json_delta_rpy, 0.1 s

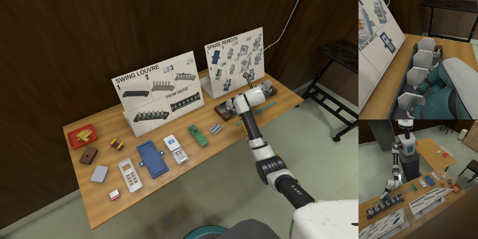R 656 -510 75, 56 -7 -83, -2 -100 7, 1, tips 16 35 124, 16 56 126, 7 45 63, -10 42 57, -22 41 51. Base. Camera 208 159 768, 53 -29 -79, -46 -89 1

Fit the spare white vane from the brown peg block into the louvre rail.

{"arm": {"grip": 0.09, "thumb": {"thumb_x": 0.0, "thumb_y": 1.4, "thumb_z": 0.0}, "ring": {"ring_x": 0.0, "ring_y": -0.5, "ring_z": 2.0}, "little": {"little_x": 0.0, "little_y": -0.1, "little_z": 1.6}}}
